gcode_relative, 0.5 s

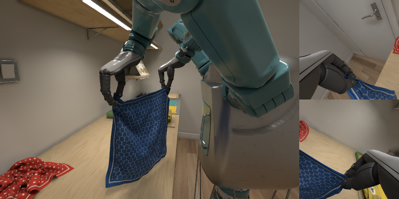R 310 -21 1125, 4 -2 -100, 87 -50 4, 0, tips 15 39 126, 20 51 126, 3 49 126. L 426 242 1125, 2 2 -100, -41 -91 -2, 0, tips 15 -42 123, 21 -55 125, 4 -52 124. Base. Camera 251 617 1220, 19 -96 -22, -98 -20 1

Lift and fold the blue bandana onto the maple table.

T2 G91 G1 X0.0 Y0.0 Z0.0 A0.0 B0.0 C0.0 S0.6
